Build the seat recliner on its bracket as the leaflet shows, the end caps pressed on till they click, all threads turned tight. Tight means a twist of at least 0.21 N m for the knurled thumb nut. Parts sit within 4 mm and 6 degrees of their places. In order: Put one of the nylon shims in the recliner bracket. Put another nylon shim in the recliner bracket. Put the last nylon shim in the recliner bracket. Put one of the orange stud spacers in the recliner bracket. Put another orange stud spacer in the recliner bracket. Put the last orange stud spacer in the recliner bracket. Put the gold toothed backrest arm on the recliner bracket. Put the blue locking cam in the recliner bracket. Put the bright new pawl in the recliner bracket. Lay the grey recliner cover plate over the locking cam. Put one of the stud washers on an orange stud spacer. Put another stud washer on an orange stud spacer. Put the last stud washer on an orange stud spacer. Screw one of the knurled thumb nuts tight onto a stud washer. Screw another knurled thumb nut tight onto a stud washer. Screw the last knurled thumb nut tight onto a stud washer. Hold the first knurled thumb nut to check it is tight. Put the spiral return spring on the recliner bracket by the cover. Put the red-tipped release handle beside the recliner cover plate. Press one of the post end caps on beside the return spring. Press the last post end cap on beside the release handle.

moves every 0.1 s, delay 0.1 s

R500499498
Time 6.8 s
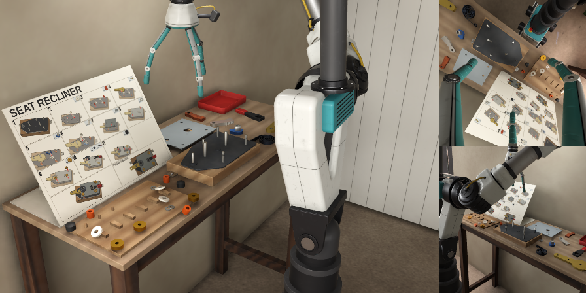C526 R477609570500600500450500414175t500404700i583548700m417548700e552538618

B498504499
B494514495
B488528491
B483542487
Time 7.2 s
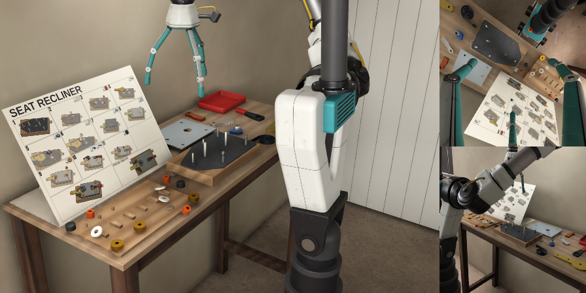C526 R478609567500600499448499414175t500404700i583548700m417548700e553537612

R498498491 B480551485
B478554484
B478552484
R502499502 B480546485
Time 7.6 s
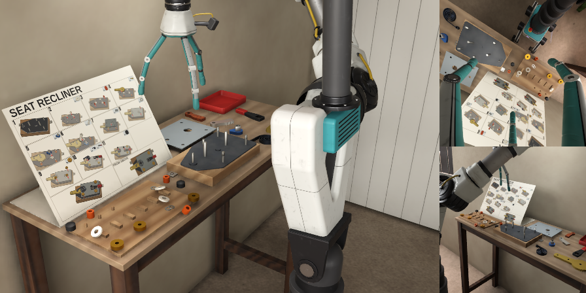C526 R476609544500600500445500417175t500404700i583548700m417548700e553537587

B484536487
B489523492
B495510496
hold
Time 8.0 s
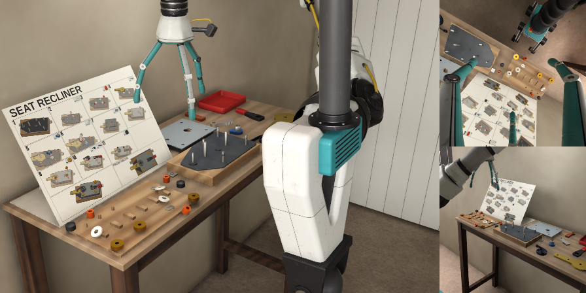C526 R476609534500600500442500418175t500404700i583548700m417548700e557538577

hold
hold
hold
hold
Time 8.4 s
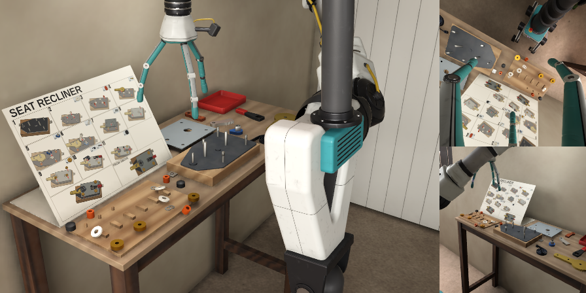C526 R478609536500600499442499418175t500404700i583548700m417548700e557538577

hold
hold
hold
hold
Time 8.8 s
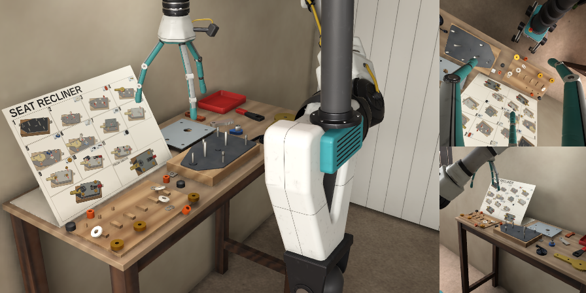C526 R477609535500600500442500418175t500404700i583548700m417548700e556538576

hold
R498506500499500499500t500505500i496498500m504498500
R495513501498499499500t500510500i491495500m509495500
R493520502497499498500t500512500i490494500m510494500
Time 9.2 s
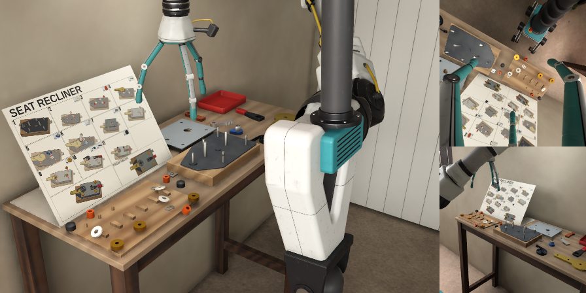C526 R476611535501600499442499418169t500409700i578545700m422545700e555539577

R492523503496499498500t500511500i491495500m509494500
R492523503496499498500t500511500i491495500m509495500
R492523503495499498500t500511500i491495500m510495500
R492523503496499498500t500511500i491495500m510495500
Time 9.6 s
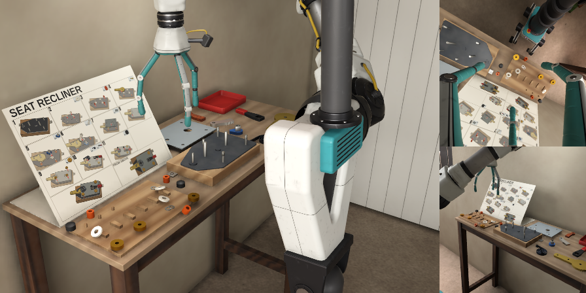C526 R474618537503600494443497418139t500425700i566538700m434538700e552543580

R492524503496499498500t500511500i490494500m509494500
R492524503496499498500t500511500i490494500m509494500
R493524503496499498500t500511500i490494500m510494500
R492523503496498498500t500511500i490494500m510495500
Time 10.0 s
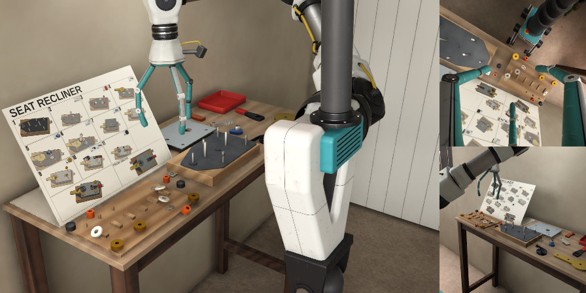C526 R472626538506599489444494417110t500439700i554531700m446531700e549548582

R492523503496498498500t500511500i490494500m510495500
R492523503496499498500t500512500i490494500m510494500
R492524503496499498500t500512500i490494500m510494500
R492524503496499498500t500512500i490494500m510494500
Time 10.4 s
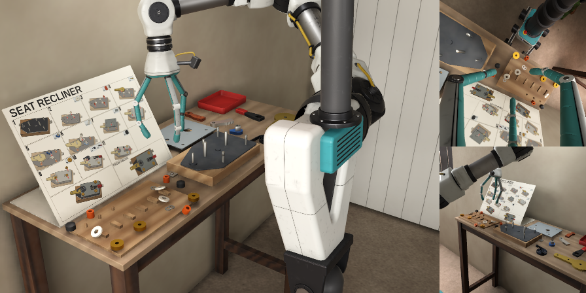C526 R469634539508598485445492417081t500455700i541523700m459524700e545553584

R492524503496499498500t500512500i490494500m510494500e491516506
R492523503496499498500t500512500i489494500m511494500e491515505
R492524503496499498500t500513500i489494500m511494500e491516505
R492523503496499498500t500506500i489494500m511494500e490518505
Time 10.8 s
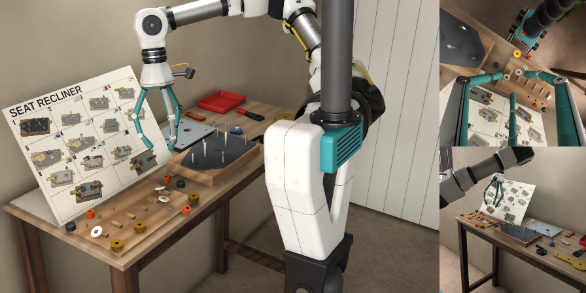C526 R467642540511597480446489416050t500471700i528516700m472516700e541558586

R492524503496498498500t500506500i495497500m505497500e490518505
R492523503496499498500t500501500
R492523503496499498500t500510498i491495497m509495497
R492524503496499498500t500501500i498499500m502499500
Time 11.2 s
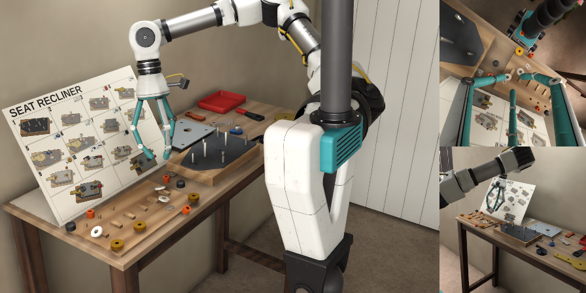C526 R464649541514596476447486416035t500477699i521512699m479512699e538563587

R492524503496499498500
R494526502497499498500
R495527501497499499500
R497528501
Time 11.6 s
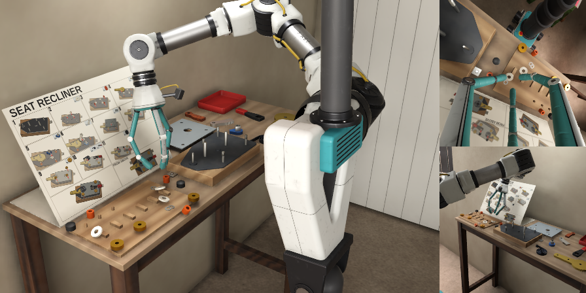C526 R462658542516595472448484416034t500477700i520512700m480512700e534569588

R498527500
R499519499500500500500
hold
hold
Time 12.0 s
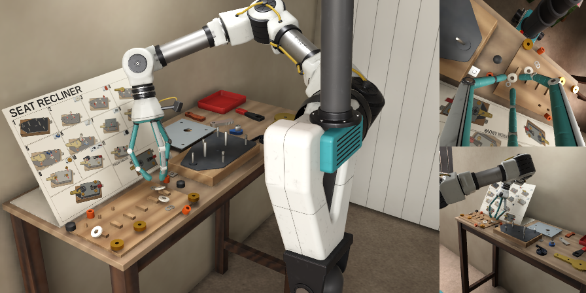C526 R461665543516594471448483416034t500477700i520512700m480512700e532573588

hold
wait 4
R500498497
hold
hold
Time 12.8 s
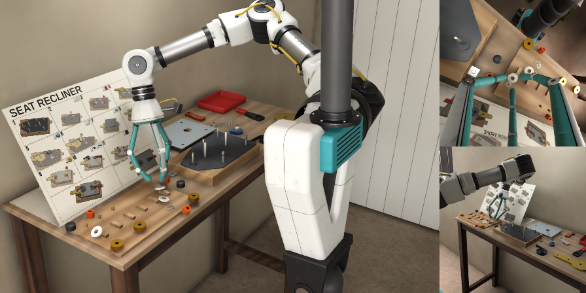C526 R461665542516594471448483416034t500477700i520512700m480512700e532573588

hold
hold
R502505498
R503511497
R504515496
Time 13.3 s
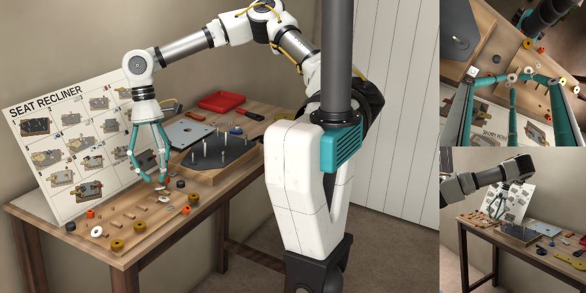C526 R462666542516594471448483416034t500477700i520512700m480512700e532573588

R503513495
R502508496
R501504497
hold
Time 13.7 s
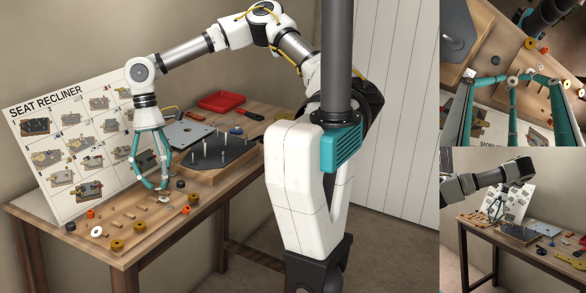C526 R462670541516594471448484416034t500477700i520512700m480512700e532575589

hold
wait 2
Rt500506500i495497500m505497500
hold
Rt500506500i495497500m505497500
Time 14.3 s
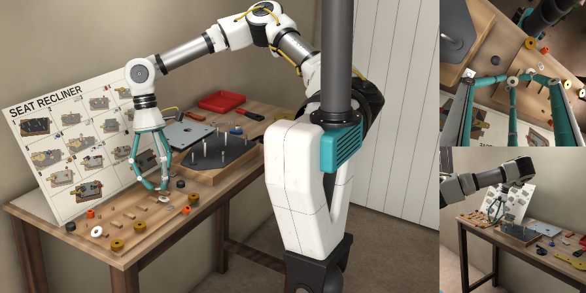C526 R462670541516594471448483416028t500480700i518510700m482510700e532575589

Rt500506500i495497500m505497500
Rt500506500i495497500m505497500
Rt500503499i496498499m503498499
Rt500506497i491495496m508495496
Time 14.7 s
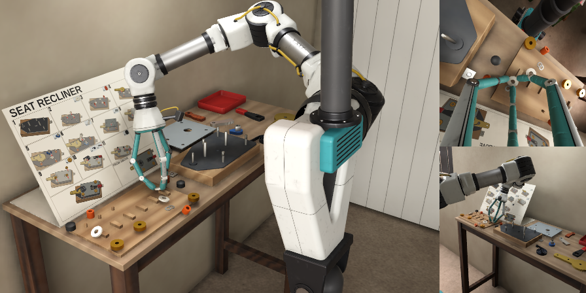C526 R462670541516594471448483416019t500485700i515509701m486508700e532575589

Rt500506497i490493495
R501496499t500507498i490494496m509495497
R502488500t500507498i490495497m510495497
R507479506502500501500t500508497i489494496m511494496
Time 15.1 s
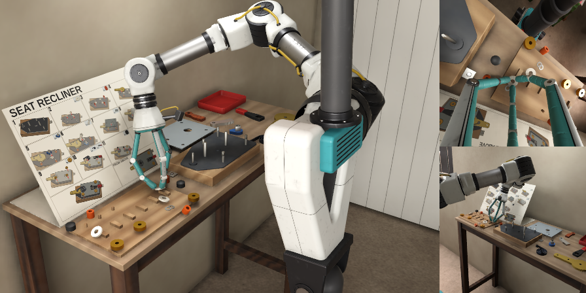C526 R463670541516594471448484416015t500487699i512506699m488507699e532575589

R516470517506500503500t500507498i490495497m510494497
R527466529510500506500e542473508
R536466539513500508500e556479513
R541469545515500509500m510494496e565488516
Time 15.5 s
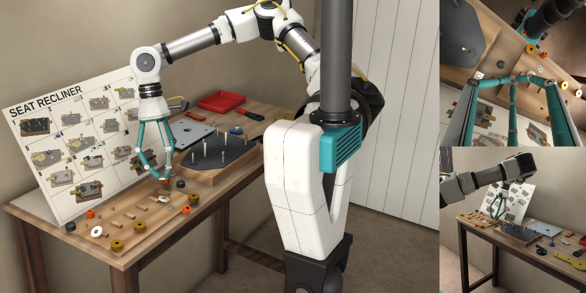C526 R468661548512597478448487415014t500488699i512507699m488507700e544567591

R544473549516499509500t500508497i488494495m512493495e569494515
R544478550516500509500t500509497i487493495m513492495e569498512
R544483549516500508500t500510497i486492495
R540487544514500507500m514492494e562513509
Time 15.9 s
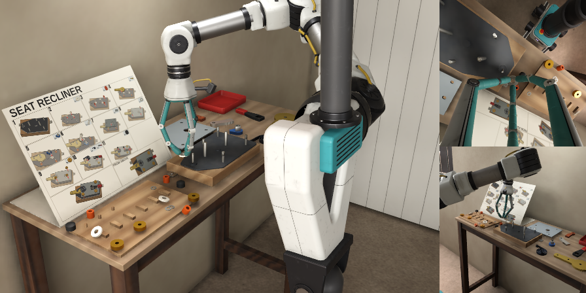C526 R481653565502600494449496414014t500488699i512507699m488507700e566566595

R532491536512500506500e550517507
R522494525508500504500
R512496513505500502500t500506498i490495496m509494496
hold
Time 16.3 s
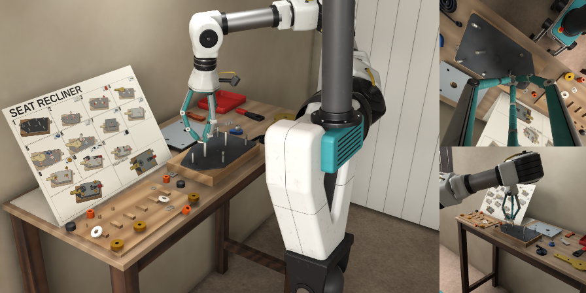C526 R491651577495600506449503414014t500488699i513506699m488507699e579570596

hold
hold
hold
R500504501497500498500
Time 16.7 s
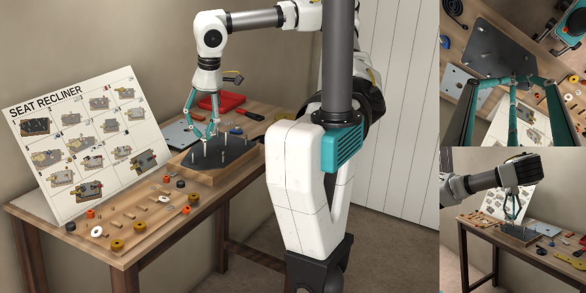C526 R491651578495600508449504414014t500487699i512506699m488507699e580570596

R499510502494500497500
R499514503
R500517501
R501522499
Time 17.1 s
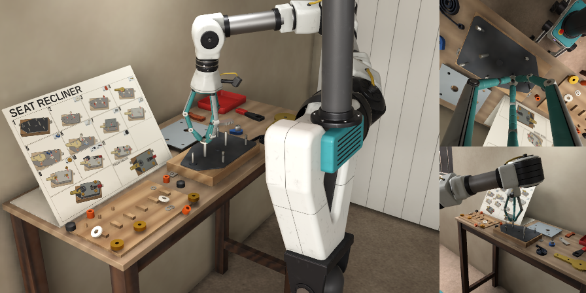C526 R491655578498600502450501414014t500487699i512506699m488507699e579572597

R501527498
R500527499
R500522499
R500514499
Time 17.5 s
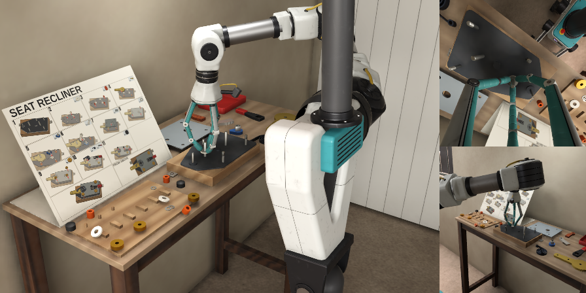C526 R491663578498600502449501414014t500487699i512506699m488507699e578575598

hold
hold
hold
Rt500508498i489494496m511494496
Rt500503498i493497497m506496497
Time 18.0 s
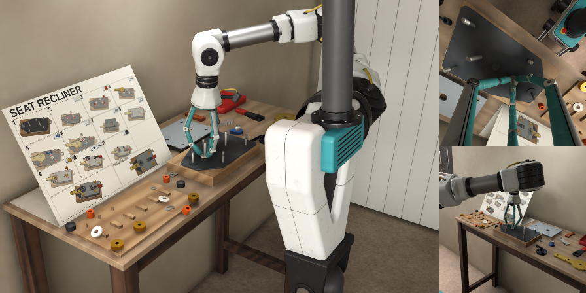C526 R491665578498600502449501414014t500487699i512506699m488507699e578576598

Rt500496500i501501499m498501499
Rt500490500i507505500m493504500
Rt500489501i508505501m492505501
Rt500493501i508505501
Ri503502501
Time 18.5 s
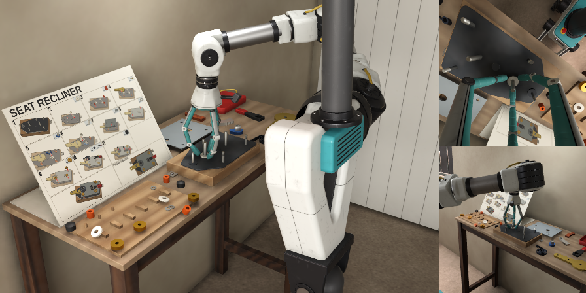C526 R491665579498600502449501414033t500477699i520511699m481511699e578576598

hold
Rt500501500i499500500
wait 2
R500488498
R500477498e506492498
R499464495e504487496
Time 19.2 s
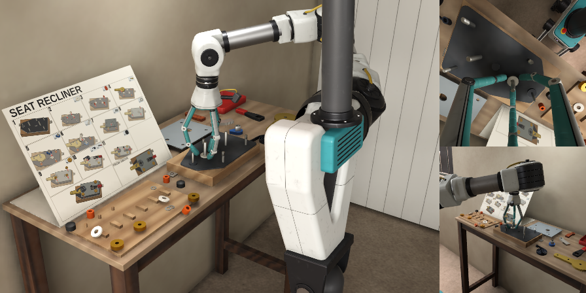C526 R491664578498600502449501414033t500477699i520512699m480512699e578575598

R497459491500498500500t500499500e503485496
R492466479501489502500e496487496
R487479467502478504500
R482494453502467506500
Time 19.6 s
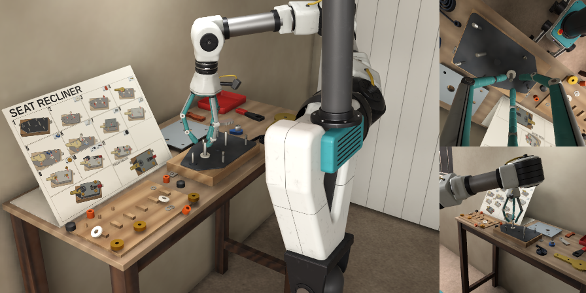C526 R490653575496600502455500411034t500476699i520512699m480512699e577570596

R479505444502461507500
R477512440501460508500
R476516439500460509500e471503499
R476519440499461509500e470505499
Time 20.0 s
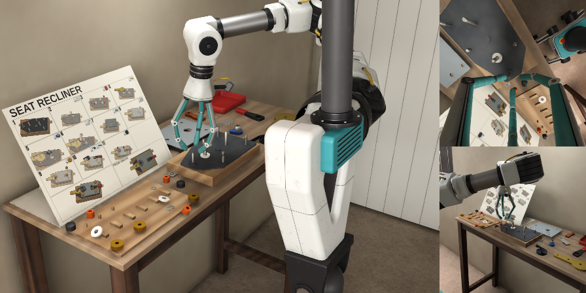C526 R482654558488599502494501400034t500476699i520512699m480512699e568570596

R477521441498462508500e467507498
R477521443497464508500
R478520447497466507500
R482517455497472506500
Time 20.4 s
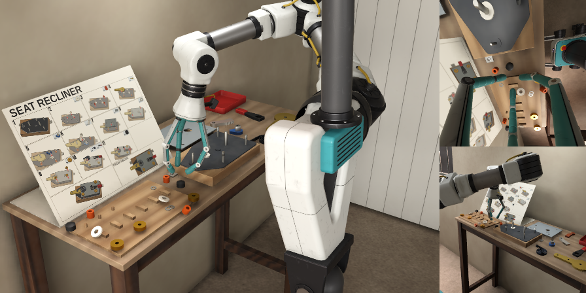C526 R473661540481598493535501406034t500476699i520512699m480512699e556572595

R486513465497478505500
R492507478498486503500
hold
hold
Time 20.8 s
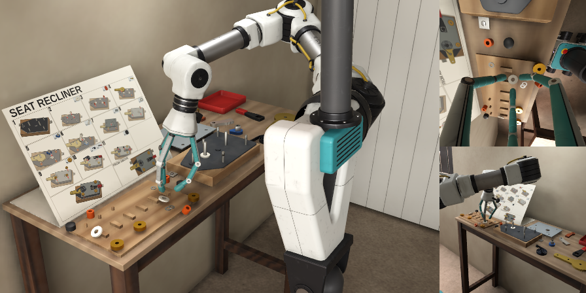C526 R469665529479597486556500417034t500476699i520512699m480512699e550575595

hold
hold
hold
R499506498500501501500
R498513497
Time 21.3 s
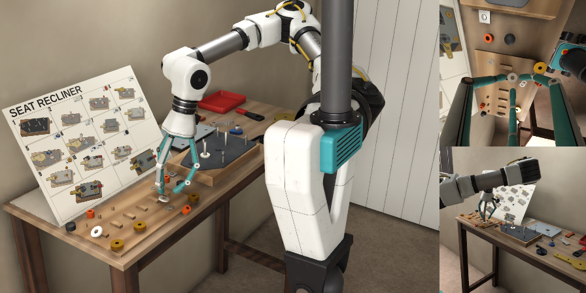C526 R468665529478597485557500418034t500476699i520512699m480512699e550575595

R498516497
R498515497
R498509497
hold
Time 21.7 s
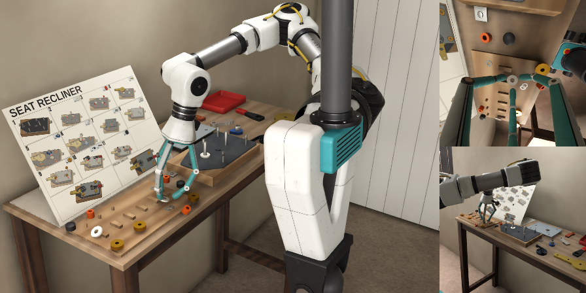C526 R468670528478596486556501417034t500476699i520512699m480512699e548577595

hold
R500500499i501500500
Ri501500501
hold
Rt500502500i499499501m502499500
Rt500505500i497498500m504497500
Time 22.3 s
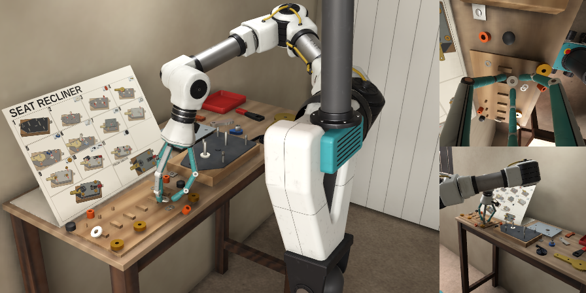C526 R468670528478596486556501417033t500477699i519512699m480512699e548577595

Ri496497500
Rt500505500i496497500m504497500
Rt500505500i497498500m504498500
Rt500505500i496498500m504498500
